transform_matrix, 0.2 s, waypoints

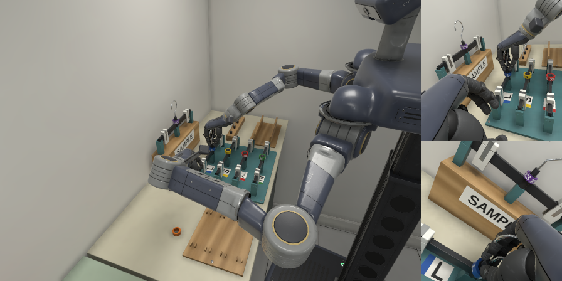R 574 45 116, 10 7 -99, 97 20 11, 5, tips 15 35 125, 21 55 127, 4 55 125, -13 49 122, -28 51 109. L 452 307 192, -18 -52 -83, -74 63 -23, 38, tips 15 -20 124, 24 -73 125, 6 -73 126, -10 -40 66, -22 -39 59. Base. Camera 66 819 698, 47 -71 -52, -84 -53 -3
right matrix: -0.205 0.974 0.098 0.574 0.977 0.198 0.072 0.045 0.050 0.110 -0.993 0.116; gripper: 0.005; thumb: 0.015 0.035 0.125; index: 0.021 0.055 0.127; middle: 0.004 0.055 0.125; ring: -0.013 0.049 0.122; little: -0.028 0.051 0.109
left matrix: -0.647 -0.740 -0.183 0.452 -0.575 0.631 -0.521 0.307 0.501 -0.232 -0.834 0.192; gripper: 0.038; thumb: 0.015 -0.020 0.124; index: 0.024 -0.073 0.125; middle: 0.006 -0.073 0.126; ring: -0.010 -0.040 0.066; little: -0.022 -0.039 0.059
base: 0.000 0.000 0.000

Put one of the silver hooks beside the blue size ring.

right matrix: -0.206 0.974 0.098 0.574 0.977 0.199 0.072 0.045 0.050 0.110 -0.993 0.112; gripper: 0.000; thumb: 0.015 0.036 0.125; little: -0.027 0.051 0.109
left matrix: -0.647 -0.740 -0.183 0.452 -0.574 0.631 -0.521 0.308 0.501 -0.232 -0.834 0.192; thumb: 0.014 -0.020 0.124; index: 0.024 -0.074 0.125; little: -0.021 -0.040 0.059
